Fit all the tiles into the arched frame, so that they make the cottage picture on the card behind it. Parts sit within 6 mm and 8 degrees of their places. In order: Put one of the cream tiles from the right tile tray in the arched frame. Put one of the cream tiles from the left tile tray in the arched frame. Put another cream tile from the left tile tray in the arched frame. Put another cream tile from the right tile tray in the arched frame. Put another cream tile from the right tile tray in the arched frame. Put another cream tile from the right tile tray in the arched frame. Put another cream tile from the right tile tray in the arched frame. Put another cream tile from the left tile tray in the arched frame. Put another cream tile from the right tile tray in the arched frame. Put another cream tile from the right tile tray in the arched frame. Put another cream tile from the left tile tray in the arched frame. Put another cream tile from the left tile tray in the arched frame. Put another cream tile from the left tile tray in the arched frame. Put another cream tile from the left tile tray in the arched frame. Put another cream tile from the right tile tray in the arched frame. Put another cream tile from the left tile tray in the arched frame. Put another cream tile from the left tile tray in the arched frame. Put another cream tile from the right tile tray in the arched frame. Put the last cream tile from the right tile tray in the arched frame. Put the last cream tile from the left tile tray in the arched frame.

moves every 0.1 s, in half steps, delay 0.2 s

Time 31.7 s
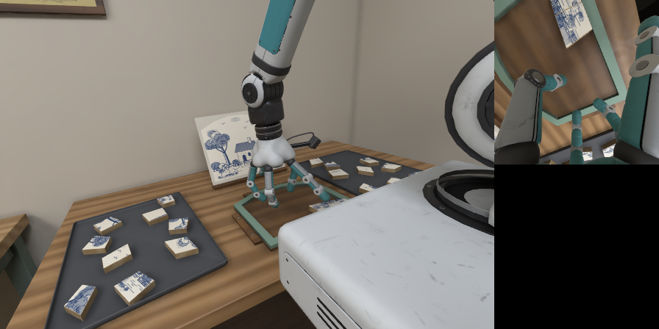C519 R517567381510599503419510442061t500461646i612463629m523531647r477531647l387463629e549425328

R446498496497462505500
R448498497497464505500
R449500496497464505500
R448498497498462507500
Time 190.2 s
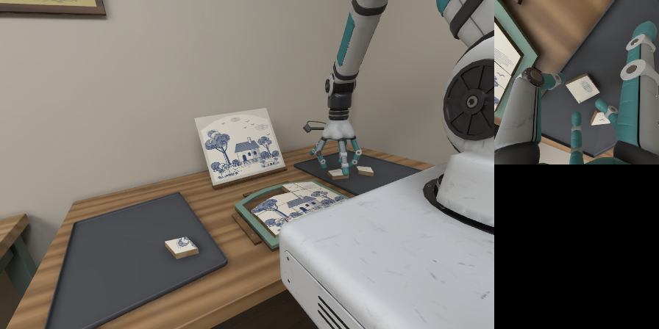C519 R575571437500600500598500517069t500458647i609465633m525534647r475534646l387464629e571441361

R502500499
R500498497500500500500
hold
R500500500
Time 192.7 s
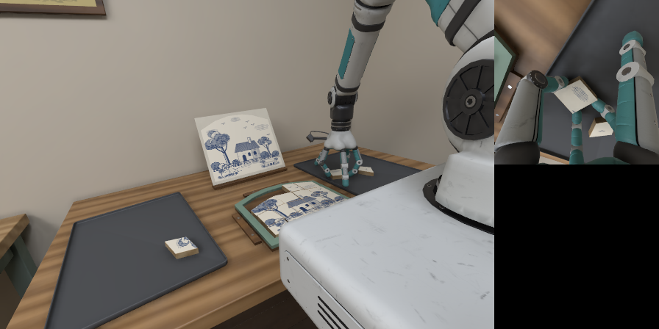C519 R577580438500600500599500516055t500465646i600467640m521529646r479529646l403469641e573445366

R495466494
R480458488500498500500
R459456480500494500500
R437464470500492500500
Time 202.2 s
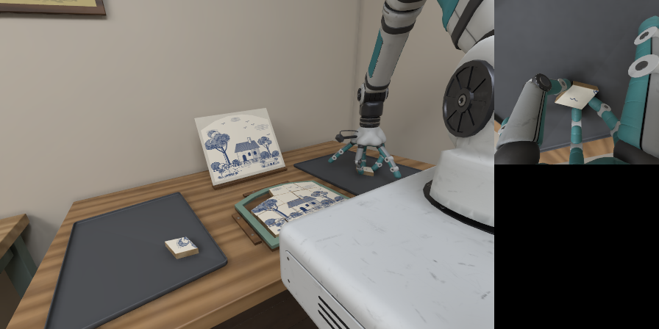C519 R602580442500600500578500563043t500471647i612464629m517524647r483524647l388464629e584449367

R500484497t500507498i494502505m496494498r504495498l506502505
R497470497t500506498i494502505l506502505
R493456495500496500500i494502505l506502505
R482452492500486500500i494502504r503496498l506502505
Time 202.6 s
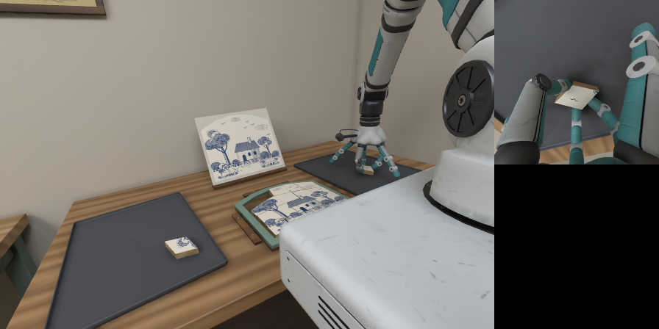C519 R602578442500600500578500563041t500472646i607465634m517523646r483523646l391465633e584448367

R470458486500476500500i494502504l506502504
R460470481500470500500i493502504l506502504
R455482481500466500500i493502504l507502504
R453492479500464500500i494502503l507502504
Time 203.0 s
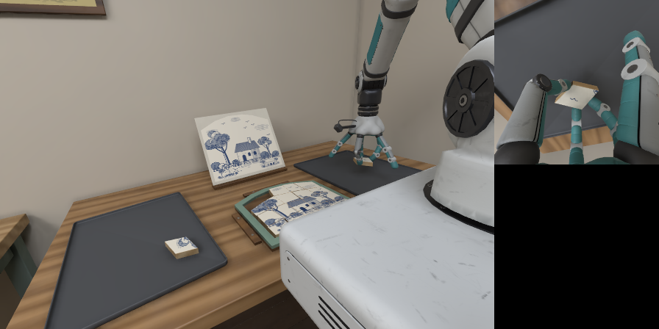C519 R598569440500600500571500570041t500471647i599468640m517523647r483523646l398467638e581443362

R453496479498462501500i495502503l507502504
R453498479498462501500i496501502l506502503
R453498479500464500500
R453498479500464500500
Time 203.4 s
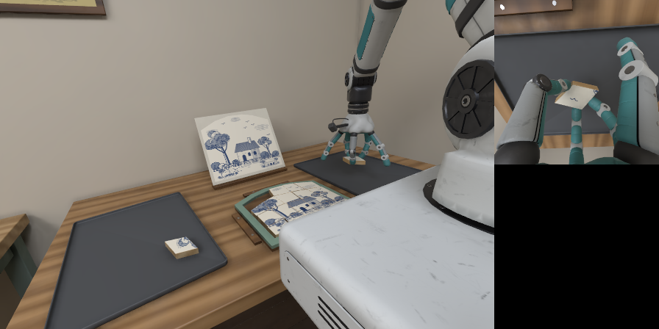C519 R587567435500600500546500589041t500471647i592470644m517523647r483523646l407470643e575438358

R453498479500464500500
R455498481498464501500
R455498481498464501500
R453498479501464502500
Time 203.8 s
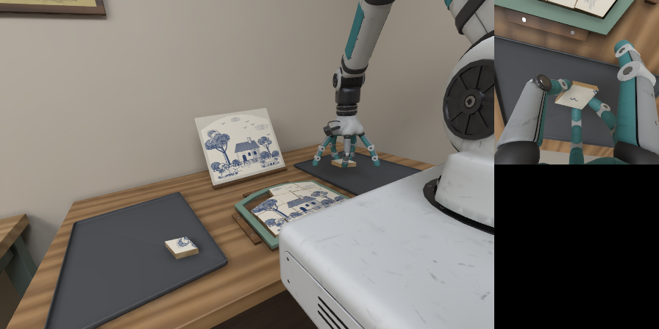C519 R578567432501600500523500597041t500471647i590471645m517523647r483523646l410471645e572436356

R453498479501464502500
R455498481500464500500
R453500479500464500500
R455498481500464500500
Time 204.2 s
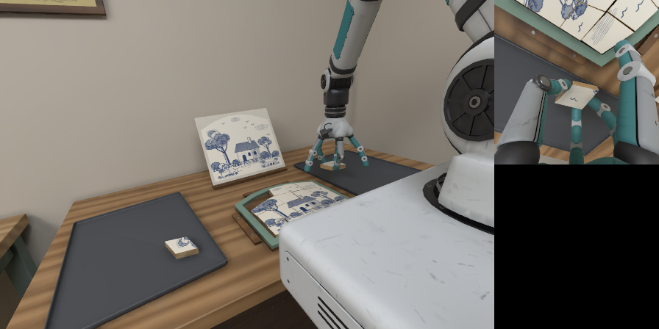C519 R567567428500600500495500600041t500471647i590471645m517523647r483523646l410471645e568434353

R455498481500462500500
R455498481500462500500
R453498479499464498500
R453498479499464498500
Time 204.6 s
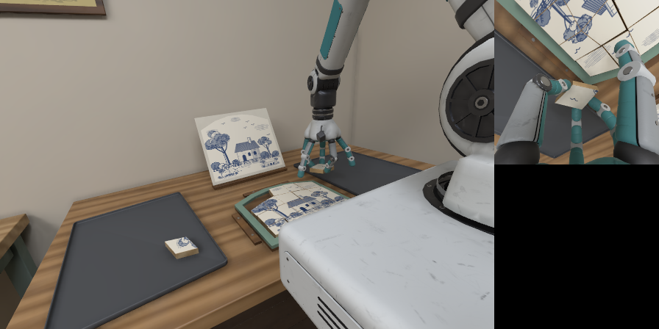C519 R557567423501600500467500594041t500471647i590471645m517523647r483523646l410471645e564433351

R455498481500464500500
R455498481500464500500
R456498480500464500500
R456498480500464500500
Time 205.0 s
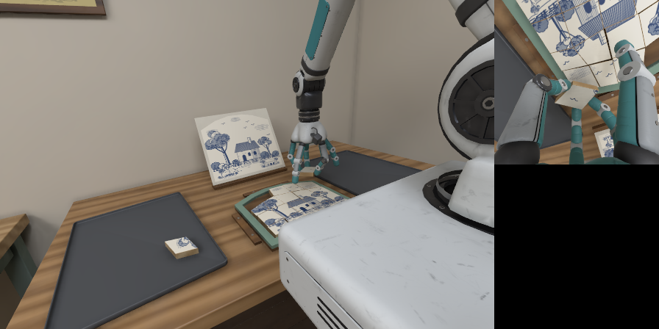C519 R546567419502600500442501582041t500471647i590471645m517523647r483523646l410471645e559432349

R455498481498464501500
R455500481498464501500
R455500481500464500500
R455498481499464498500
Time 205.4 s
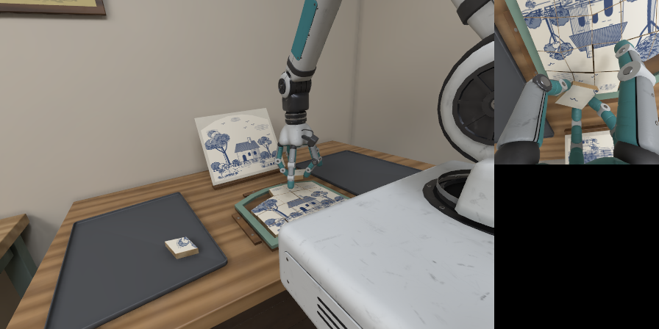C519 R536567415502600500422501562041t500471647i590471645m517523647r483523646l410471645e555431347

R455498481499464498500
R456500480500464500500
R456500480500462500500
R455502481498462501500
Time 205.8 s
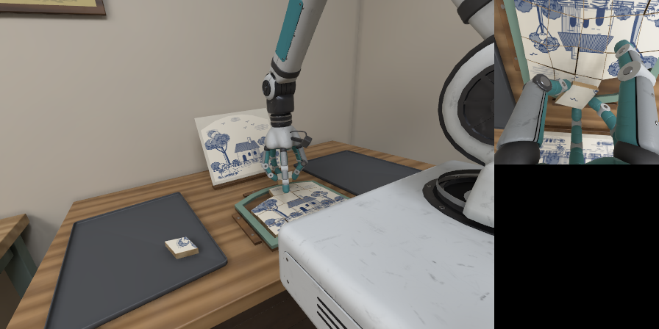C519 R526567411503600500408503538041t500471647i590471645m517523647r483523646l410471645e551431345

R456508482497464500500
R463512484499470498500
R470516486500476500500
R482520489498484501500
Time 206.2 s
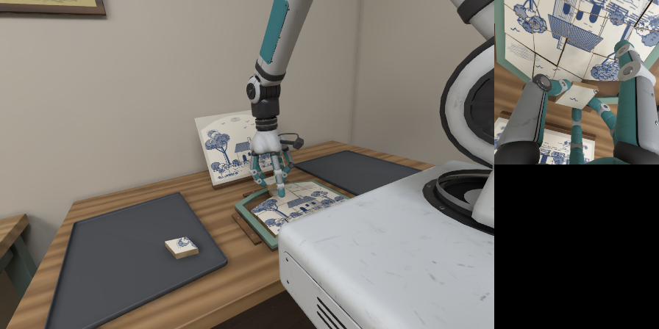C519 R515568407503600500401503510041t500471647i590471645m517523647r483523646l410471645e547432344

R492518494498492501500
R499510498501498502500
hold
hold
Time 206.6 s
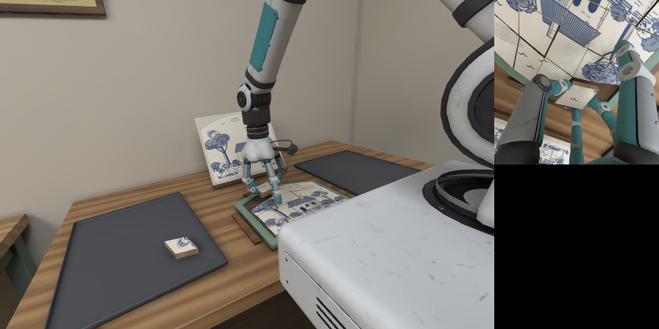C519 R510572405504600500400504497041t500471647i590471645m517523647r483523646l410471645e543434346

R503498500500500500500
R503500500
R501506502497500500500
R500510503t500507497m497494497r503497499
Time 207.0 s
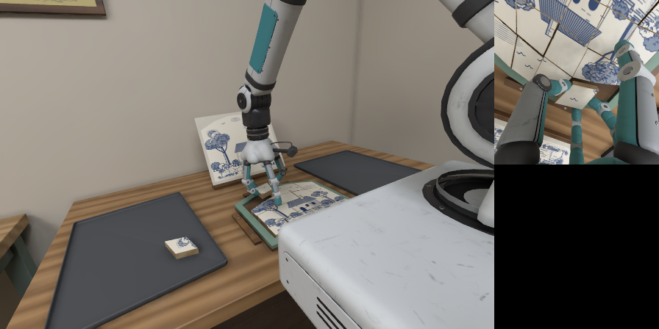C519 R510573405503600500400503497041t500471647i590471645m517523647r483523646l410471645e543434346

R501510502
R502508499
R507504496
R510500497
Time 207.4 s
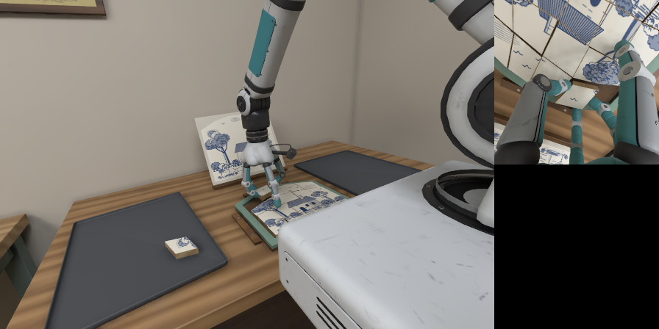C519 R510575405504600499400504497041t500472646i590471645m517523647r483523647l410471645e542436348

R507498499500500494500
R502500499501500492500
R497502500501500489500
R497500500501500489500
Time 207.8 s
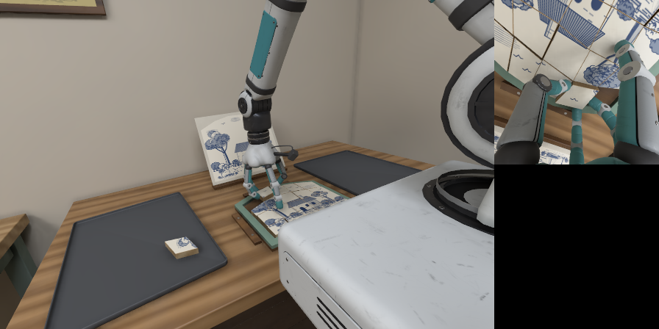C519 R511576405505600499400505497041t500472646i590471645m517523647r484523647l410471645e542436348

hold
hold
hold
hold
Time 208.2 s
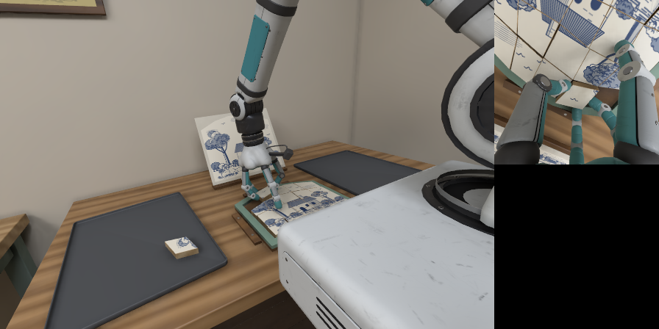C519 R510576405512599500401512497041t500472646i590471645m517523647r484523647l410471645e539437349

hold
R504500499
hold
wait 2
Rt500503499m498497499r501498499
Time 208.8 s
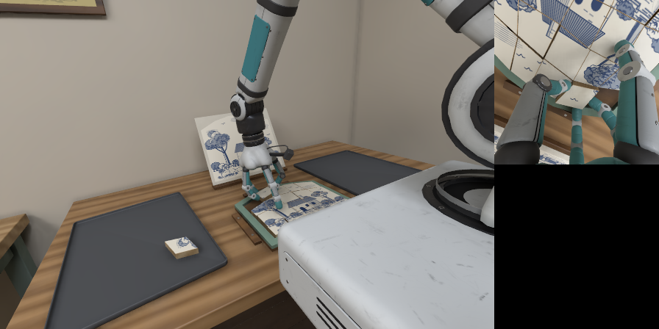C519 R511577405512599500401512497041t500472646i590471645m517523647r484523647l410471645e539437349

Rt500501500m500499500r501500500
Rt500499500m500501500r500501500
Rm500501500r499501500
Rt500499500m501501500r499501500
Rr499502500
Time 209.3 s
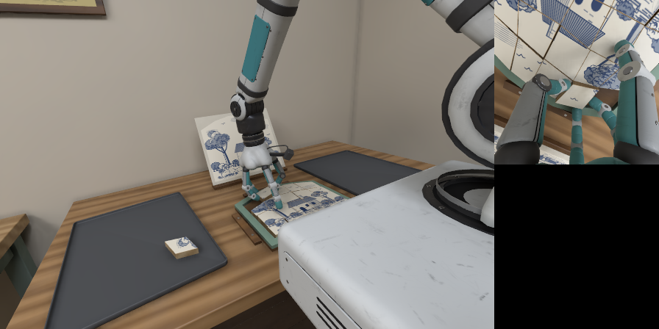C519 R511576405512599500401512497043t500470647i590471645m518524647r483524647l410471645e539437349

Rt500497499m502502499r497504500
R503496497r497504500
R503490497t500498500m501502500r497504500
R502484499i507498497r499502500l493498497
